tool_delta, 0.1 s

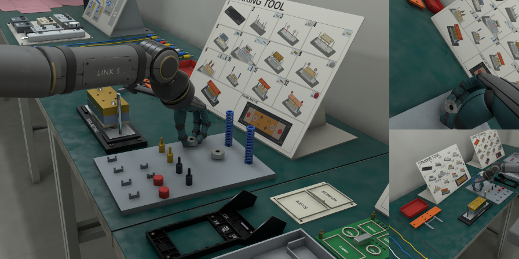R -5 410 833, 0 100 0, 64 0 77, 19, tips 13 24 104, 18 57 105, 3 55 106. Base. Camera 434, 0 42 91, 100 -1 0

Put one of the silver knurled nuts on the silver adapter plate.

R500500500500500500485t500507498i500497499m500498499 B500500500
